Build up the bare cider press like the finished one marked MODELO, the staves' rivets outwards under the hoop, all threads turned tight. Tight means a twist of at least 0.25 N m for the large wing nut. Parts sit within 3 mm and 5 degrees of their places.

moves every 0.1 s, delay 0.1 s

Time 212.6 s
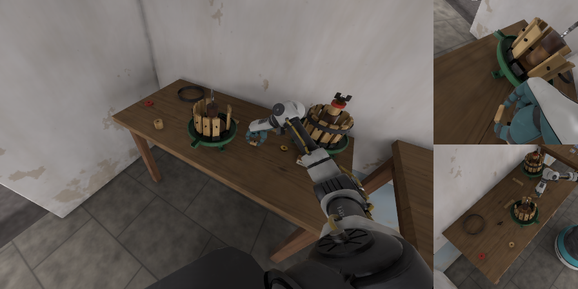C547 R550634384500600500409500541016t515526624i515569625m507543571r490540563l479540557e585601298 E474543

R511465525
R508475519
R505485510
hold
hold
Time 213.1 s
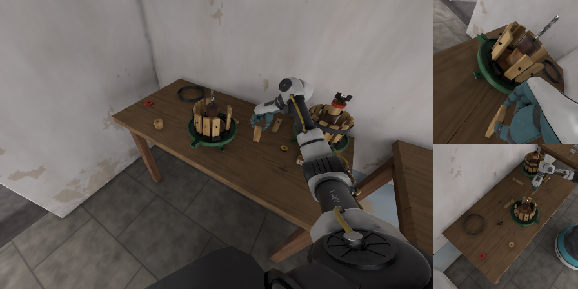C547 R554622394500600500409500540016t515526624i515569625m507543571r490540563l479540557e577593310 E474543

hold
R494493501500505500500t500505499i501495499l500500499
R488487503500512501500t501510498i502490498m500501498r500501498l500500498
R478478506499521501500t501512497i502488497m500500497r500500497l500500498
R471473506497529501500t501512497m500500497l500500498
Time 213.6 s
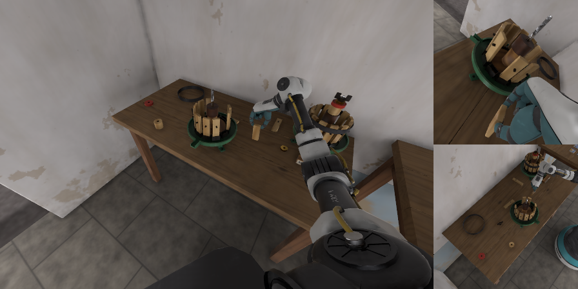C547 R550619395499600499415500552015t515526624i515569625m507544569r490541561l479540555e576595310 E474543

R466470504497535502500m500500497r500501497l500501498
R466471500497538502500m500500497r500501497l500501498
R470476497497539503500m500500497l500501498
R473479495497540504500
R478483494498540504500m500501498r500501498l500501498
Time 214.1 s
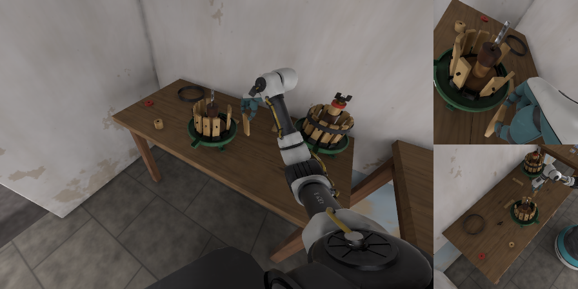C547 R536607396493600496460501591015t515526624i515568625m507544565r490541558l478541552e564602311 E474543

R481485494499540505500
R483488494500540506500
R485489494501540506500
R485490494502540507500
R485491495503540507500
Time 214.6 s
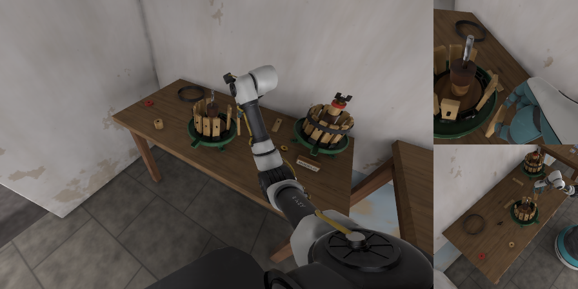C547 R528602394482598504524500597015t515526624i515568625m507545563r490542556l478542551e544608310 E474543

R482492497504539506500
R480493498504537505500
R480495499504530503500
R483500499504523502500
R490502500503513501500
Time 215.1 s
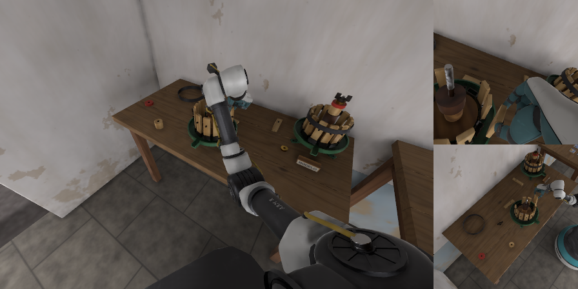C547 R519600395481596521570498571015t515526624i515568625m507545563r490542556l478542551e523607308 E474543

R495504500501506500500
hold
hold
hold
hold
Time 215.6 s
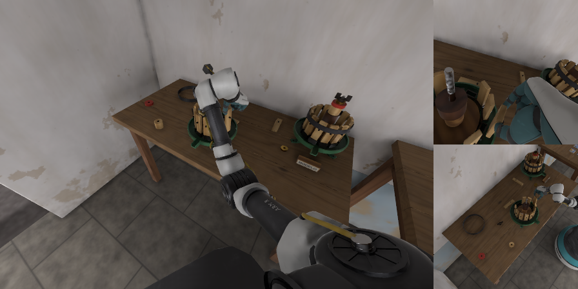C547 R518601395482596523574498567015t515526624i515568625m507545563r490542556l478542551e521607307 E474543

R498500500501500500500
R496501502501501501500
R494503504501502501500
R492503505501502501500
R493505505501501501500
R496506503
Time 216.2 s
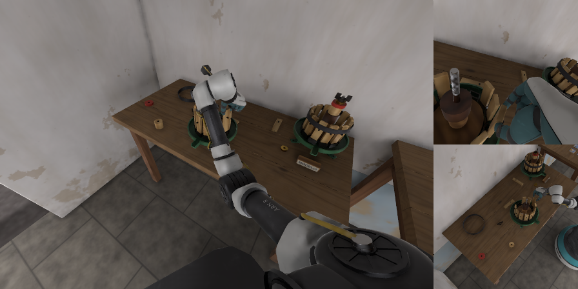C547 R516603397481595524576498565015t515526624i515568625m507545563r490542556l478542551e519607307 E474543

R498507501501500501500
R500508499
R500507498
R500505498
hold
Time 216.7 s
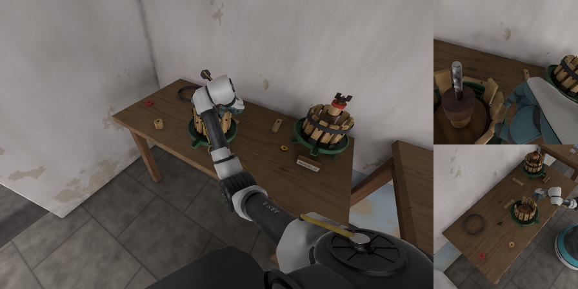C547 R515607398480595525576498565015t515526624i515568625m507545563r490542556l478542551e520609305 E474543

hold
hold
R499501499
R499503499
R499507499500501499500
R500508499
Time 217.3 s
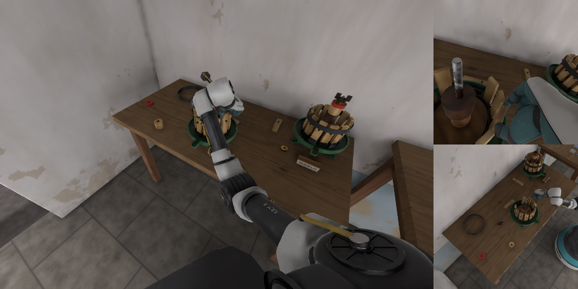C547 R515609398481595525576498565015t515526624i515568625m507545563r490542556l478542551e520610305 E474543

R499508499
R499506499
hold
R500500498
hold
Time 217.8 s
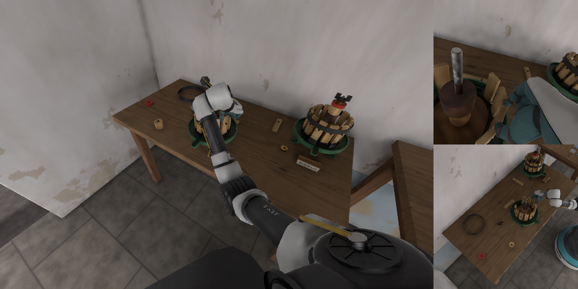C547 R515613398481595525576498565015t515526624i515568625m507545563r490542556l478542551e520611304 E474543

hold
hold
Rt502509498i501491498r500501500
Rt500503500i500497500
Rt500499500i500501500r500499500
Rt500497500i500503500r500499500
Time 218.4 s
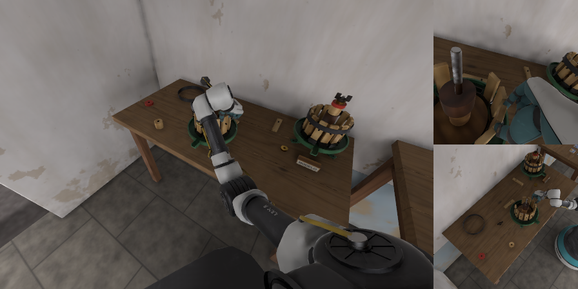C547 R515613398481595525576498565016t515526625i515569625m507545563r490543556l478542551e521611303 E474543

Rt500497500i500503500
hold
hold
Ri500499500
hold
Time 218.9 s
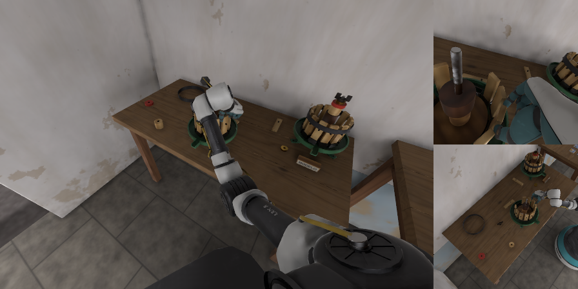C547 R515613398481595525576498565021t515523625i515572625m507545563r490542556l478542551e521611304 E474543

hold
hold
hold
R499497499
R499492499
R500486498
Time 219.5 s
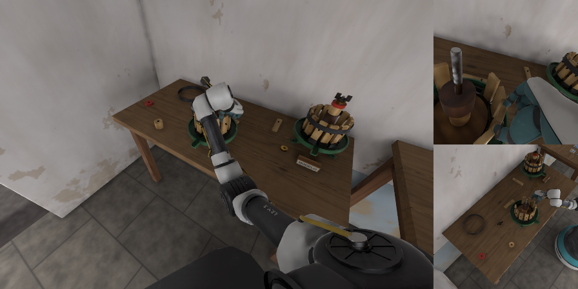C547 R515612398481595525576498565020t515523625i515571625m507545563r490542556l478542551e520611304 E474543

R505481496500500501500t500498500i500501500m500500502r500500502l500499501
R511479494500501502500m500499506l500498504
R520484490500504504500m500498507r500499506l501498506
R529493488500507505500i500501500m499499507r500499504l500500504
R538504486501512507500m499500505l500500503
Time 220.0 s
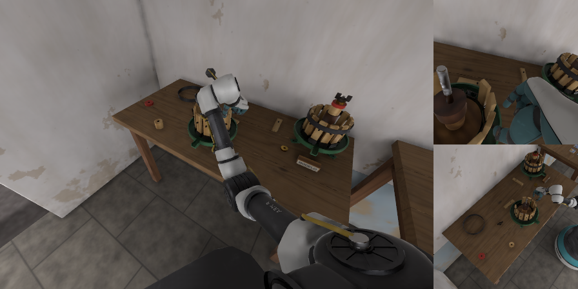C547 R522605395478594526579501561022t515521625i515572625m507543571r491541561l478540556e526610306 E474543

R545510486501517508500r500500502l500500502
R550514487502522508500
R550515488502524508500r500500502
R540513491502520506500r500500502l501500501
R527509493501515504500m500501501
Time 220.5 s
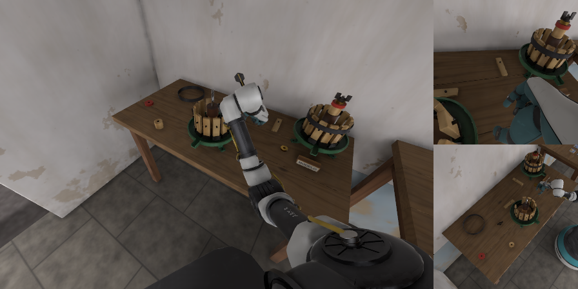C547 R543612390476590536594511534022t515521625i515573625m506543573r491541564l478540558e545615302 E474543

R514503496r499500502
Rl500499501
R500498499r500500501
hold
hold
B502499500
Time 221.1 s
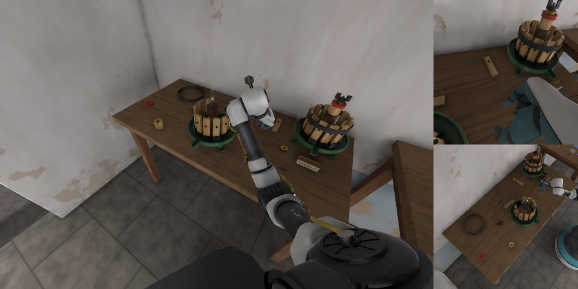C547 R547613390478590538595512527023t515521625i515573625m506544574r490540566l478539560e548616302 E474543

B508496500
B517491500
B526485500
R500501503500501500500 B534481500
B541478500
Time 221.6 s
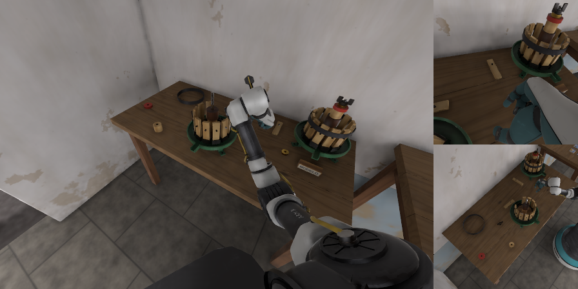C546 R547613391478590539596512527023t515521625i515573625m506544574r490541566l478539560e549616303 E474543

R499500501 B545476500
B547475500
B547474501
B545475501
B541478500
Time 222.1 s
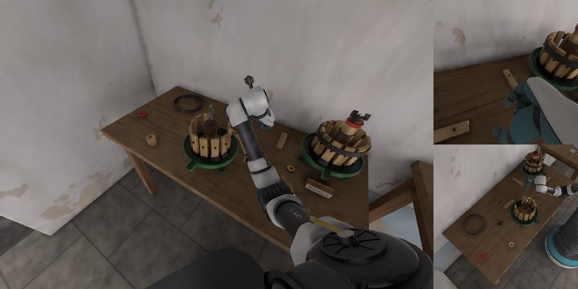C547 R547614390478590539596512526023t515521625i515573625m506544574r490541566l478539560e548616301 E474543

B535482500
B527485500
B519489500
B509495500
hold
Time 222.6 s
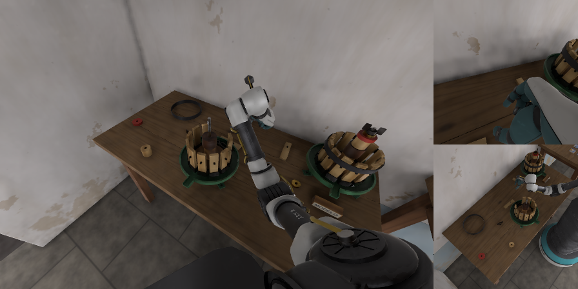C547 R547614389478590538596512526023t515521625i515573625m506544574r490541566l478539560e548616300 E474543

hold
hold
hold
hold
hold
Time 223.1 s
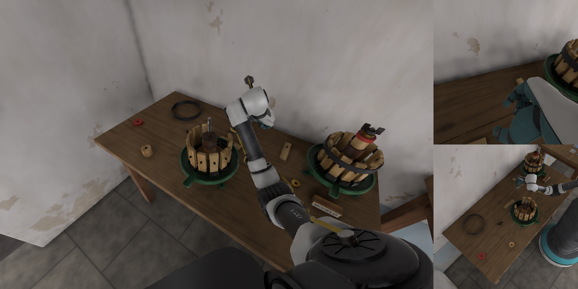C547 R547614390478590539596512526023t515521625i515573625m506544574r490541566l478539560e548616302 E474543

hold
R499497498
hold
hold
hold
R508502497502504499500t501495500i500504500
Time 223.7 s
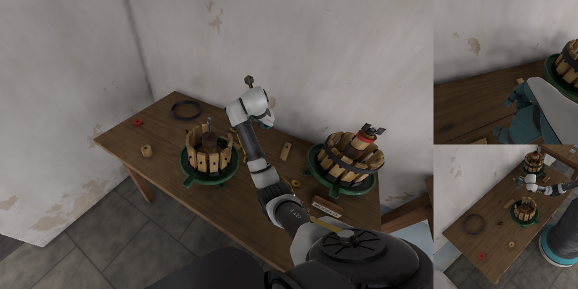C547 R547613390478590539596512526023t515521625i515573625m506544574r490541566l478539560e548616302 E474543

R518507494504509498500
R535514490506518498500t500496500
R548518488507525498500
R559520488505531498500
R562520488503533498500
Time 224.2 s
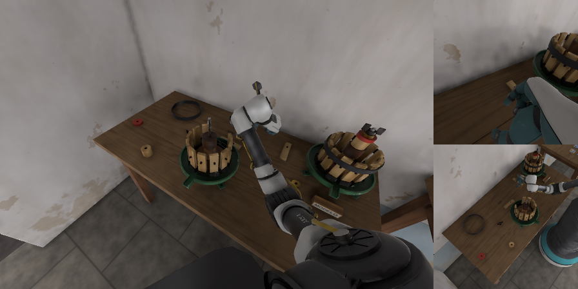C547 R562619387491587549600508503030t515516625i515577625m506544574r490541566l478539560e559618296 E474543

R561521487503535496500
R554522487504533494500
R541519488503527492500
R528514490503519493500
R513506494502510495500
